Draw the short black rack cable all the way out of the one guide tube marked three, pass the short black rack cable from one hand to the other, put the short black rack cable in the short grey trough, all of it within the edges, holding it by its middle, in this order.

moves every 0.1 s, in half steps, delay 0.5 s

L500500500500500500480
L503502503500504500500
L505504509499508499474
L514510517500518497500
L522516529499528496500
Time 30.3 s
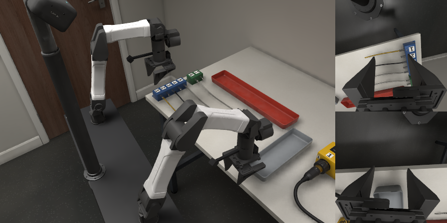C540 R536747444501600499456501590075 L462713562500600501456499590075

L530520537497534494500
L532520542497536491500
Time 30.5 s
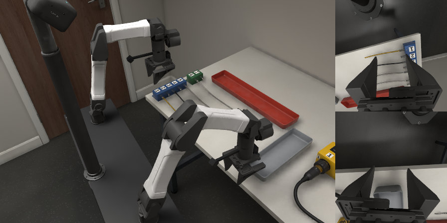C540 R536747444501600499456501590075 L462713563500600501456499590055

L533522540497538491500
L532524539499540493500
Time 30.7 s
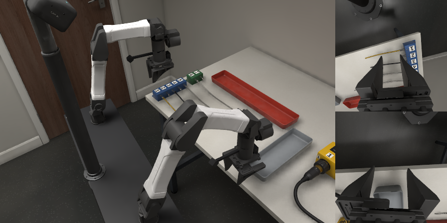C540 R536747444501600499456501590075 L463714564501600501461500592040

L530524537499540493500
L527524537496540493500
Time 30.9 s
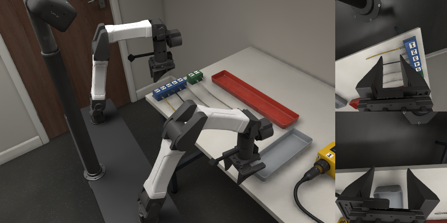C540 R536747444501600499456501590075 L465716567502600500472501596040

L529524536496540493500
L528526535497540491500
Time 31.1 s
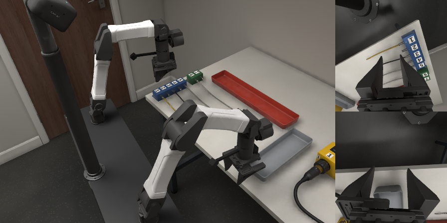C540 R536747444501600499456501590075 L468718571505600499485502599040

L528526532499540493500
L525528532499540493500
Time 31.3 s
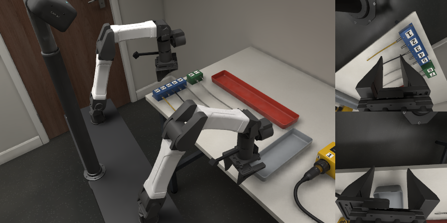C540 R536747444501600499456501590075 L470720574507600498499502600040

L523530530497540494500
L522528529496538493500
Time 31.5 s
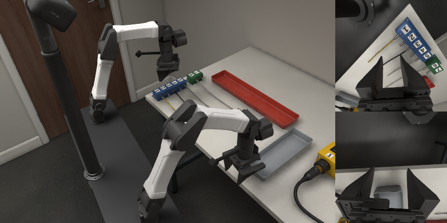C540 R536747443501600499456501590075 L473722578508600495513504599040

L522528526496538493500
L521530525497540491500
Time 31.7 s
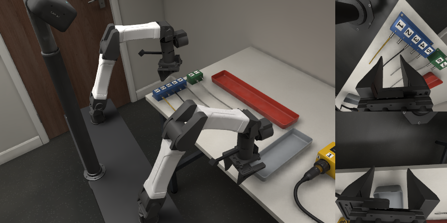C540 R536747444501600499456501590075 L475724580510599494527503596040

L521530525497540491500
L518532522497540494500
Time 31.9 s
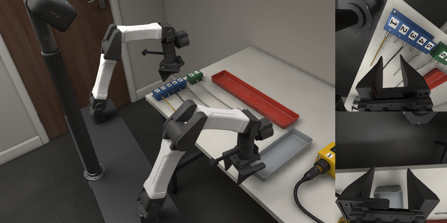C540 R536747444501600499456501590075 L477727583511599492540503592040

L512536519496538496500
L514536517497536494500
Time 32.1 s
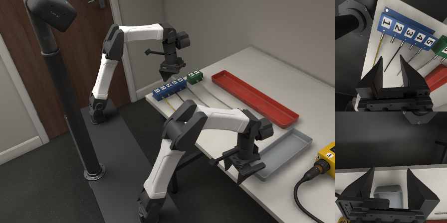C540 R536747444501600499456501590075 L478730585511599489552504586040

L511530514497530494500
L505524509497522497500
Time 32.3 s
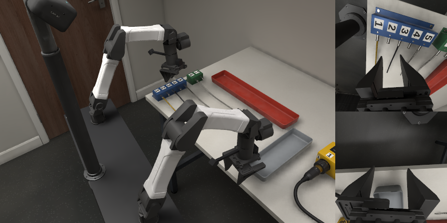C540 R536747444501600499456501590075 L481732588513598487563502577040

L501520504497512500500
L499516501497506503500
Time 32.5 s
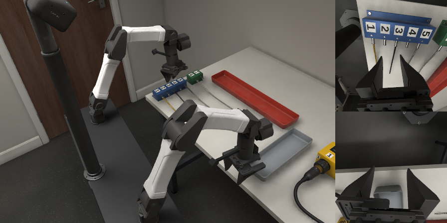C540 R536747444501600499456501590075 L482735589512598484573502568040

L497514500497502503500
hold
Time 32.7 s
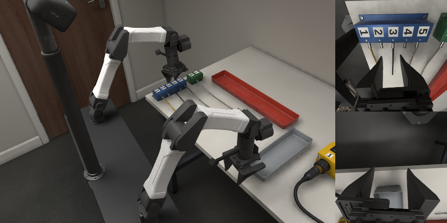C540 R536747443501600499456501590075 L483737591514598483580499560040

hold
L500514497
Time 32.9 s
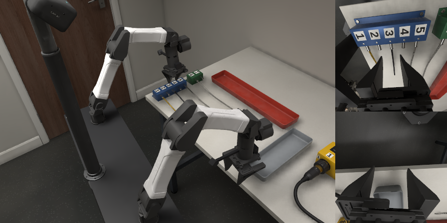C540 R536747444501600499456501590075 L484737592514598482583498556040

L503520492497498500500
L507534485496498498500
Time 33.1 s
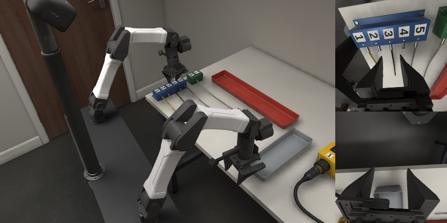C540 R536747444501600499456501590075 L484738592513598482584499555040

L512548475496496496492
L516556468496496496500
L518556466496496496495
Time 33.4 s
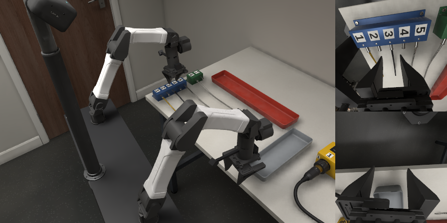C540 R536747444501600499456501590075 L484738591513598482584499555040

L515550475
L509546483
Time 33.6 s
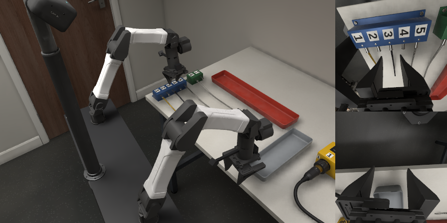C540 R536747444501600499456501590075 L485740591514597482583499556040

L502544487
L497536489
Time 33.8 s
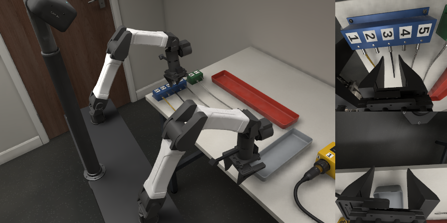C540 R536747444501600499456501590075 L486746588516597481582498557032

L496526490
hold
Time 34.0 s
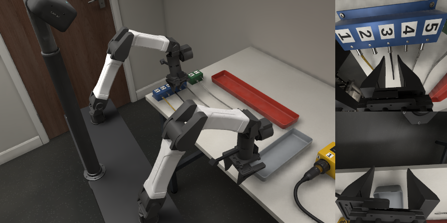C540 R536747444501600499456501590075 L488749586518596481582496558028

L499514493
hold
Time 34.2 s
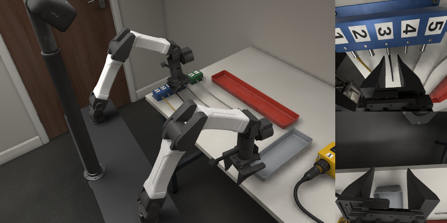C540 R536747444501600499456501590075 L489752586519596481581496558028

L499512493497500500472
hold
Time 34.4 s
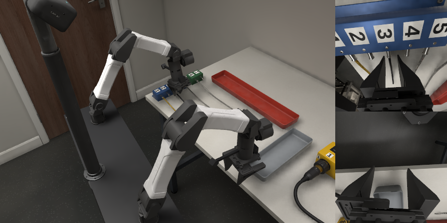C540 R536747444501600499456501590075 L488754585518596481582496558028

hold
L502508496499500501500
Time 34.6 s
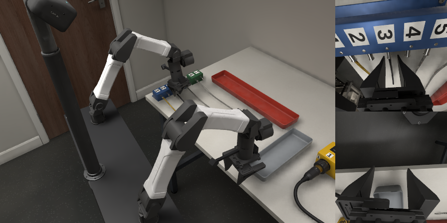C540 R536747444501600499456501590075 L489754585518596481582496558028

hold
hold
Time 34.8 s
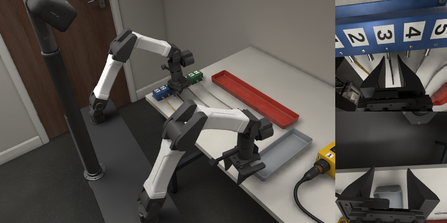C540 R536747444501600499456501590075 L489755585519596481581496558019

L506506492497500500500
R499500501500500500496 L509504486496500498500
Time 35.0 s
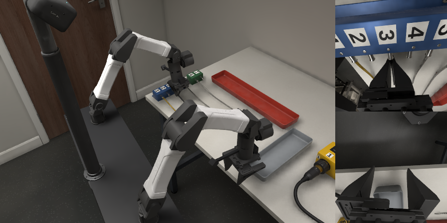C540 R536747444501600499456501590075 L488755585518596480581497558004

R497496506 L516502476493500496500
R493492510503502500495 L522502465489502494500
R487480521507504499500 L526498458487502493500
R481466535511508497495 L528496457487500493500
R474456545514508497500 L529494458487500493500
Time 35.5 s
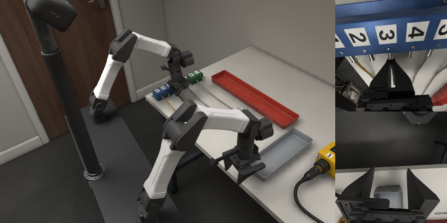C540 R536746444501600499456501590071 L488755584518596480581497558004

R471454547516510499500 L529492458487500493500
R469454549517510498500 L531490460487500490500
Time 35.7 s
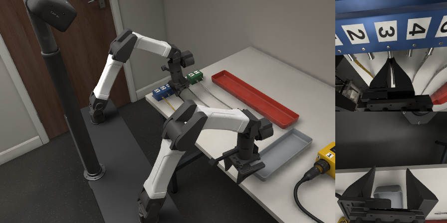C540 R536746444500600500456500590066 L490755582520595477581497558004

R471454547517510498500 L531488462489500491500
R469452549517510498500 L529478467489500491500
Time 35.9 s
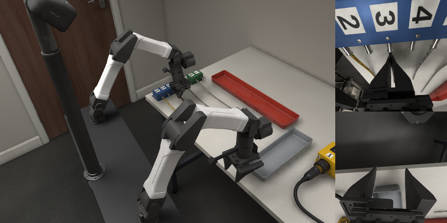C540 R534744447501600503459498591061 L492755578522594474581497558004

R469456549518510499500 L526466469490498493500
R468456550518512499500 L522452471489494497500
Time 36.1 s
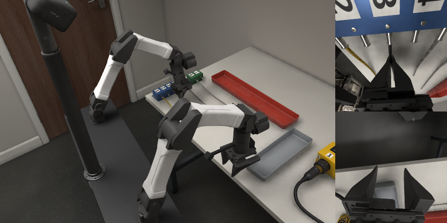C540 R532740452501600507461494592061 L494754574523593470581498558004

R468454550520512498500 L516438468487488501500
R469456552520512498500 L516432462482482504500
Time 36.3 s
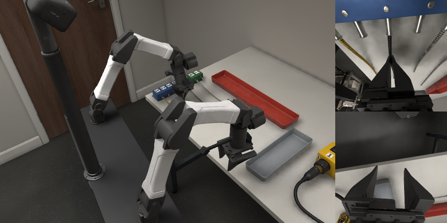C540 R529736456503599513465489593061 L496753571525591467581498558004

R471458553523512498500 L515434455477476505500
R472462555524512499500 L515436449474472505500
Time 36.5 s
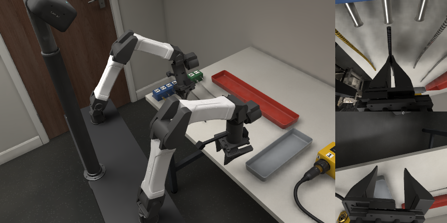C540 R527732461503598518468484593061 L498751568527589464581499559004

R472462557524514499500 L515442444473472506500
R473464559526516498500 L513446438473472506500
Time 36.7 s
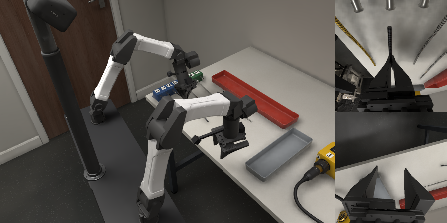C540 R524728465505597524472479594061 L499747566527588462578503562004

R476464559527516496500 L514446434473472506500
R477466560528516498500 L516448430473472506500
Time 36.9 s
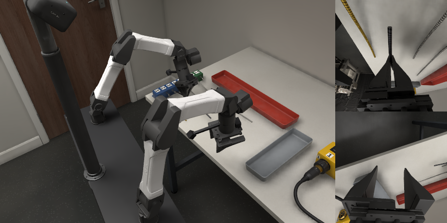C540 R522725471507595530476473593061 L500742562528586458573510568004

R480470560531518498500 L519450427473472506500
R482476559531518498500 L520454423473472504500
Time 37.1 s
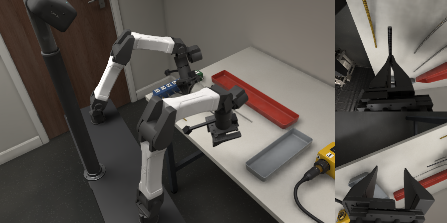C540 R519721476509593537480466592061 L501738557529584453565519574004

R485482556531518498500 L519462418473472504500
R490486556533518496500 L515470411473472506500
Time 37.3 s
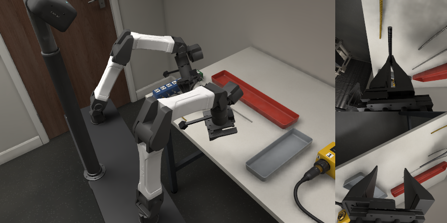C540 R517718482512589544485458590061 L501734551530581449556528578004

R495492552533520496500 L513476407472472508500
R499498545533520496500 L513480407472474508500
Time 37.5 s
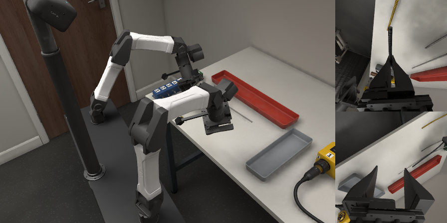C540 R516716488516584551490450586061 L503731544532577445547537580004

R503502538530518496500 L512480414476476507500
R504504527523514498500 L510480429482482504500
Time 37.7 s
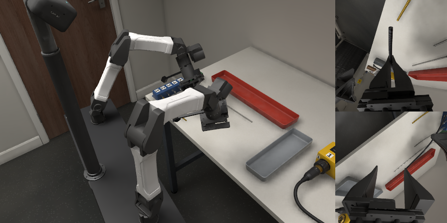C540 R515714493520579558495442581061 L505728537536573442538545581004

R501500518516508499500 L507482449487488501500
R498498510510504499500 L505486473493494498500
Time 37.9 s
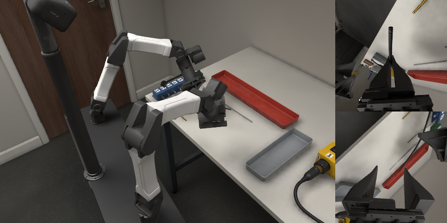C540 R515714498525572565500433574061 L506727528540569440528553580004

hold
R497498500
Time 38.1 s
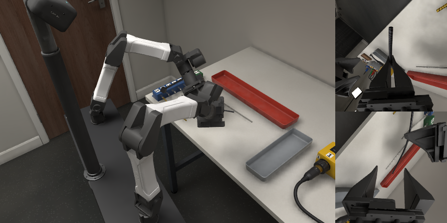C540 R515715502530565570504426567061 L508726520543566438518561577004

L500488497
R497498500501502499492
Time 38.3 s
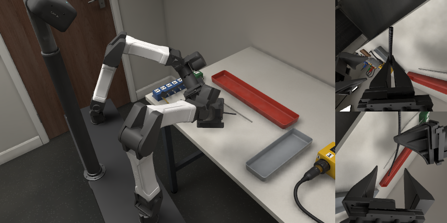C540 R516715504532561572506423563061 L508726515544564437514565575004

R500502506
R501506513500504497485
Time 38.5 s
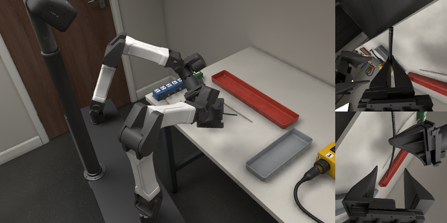C540 R516715505533560573506421562061 L509726514545563437513566574004

R507516524500508497500
R511528534500512497494
R513536540500516497500
